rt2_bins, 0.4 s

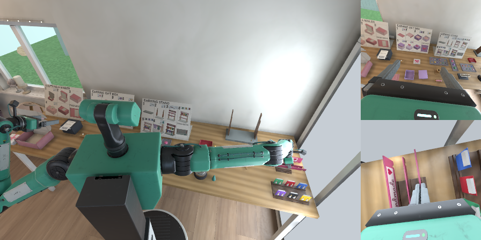R 282 -974 61, -11 -40 -91, -96 27 0, 3. L 336 452 488, 80 -29 -53, -34 -94 0, 110. Base. Camera -413 -236 1096, 76 -2 -65, -3 -100 -2

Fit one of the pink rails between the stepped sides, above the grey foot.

0 132 130 150 128 128 128 255 128 128 128 128 128 128 0 128 128 128
